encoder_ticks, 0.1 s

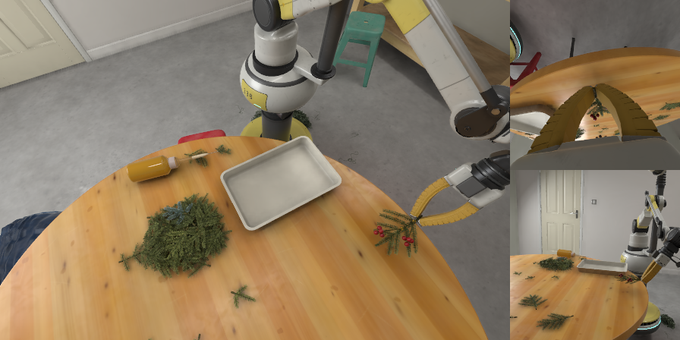R joints -84 61 118 -31 95 99, 235 695 58, 50 -13 -86, 27 96 1, 3. Torso joints 14. Camera 644 558 649, -32 -38 -87, -72 69 -4
1092,2743,3390,1701,3124,3170,3,14

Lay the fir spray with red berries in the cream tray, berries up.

1112,2667,3450,1698,3117,3144,0,14
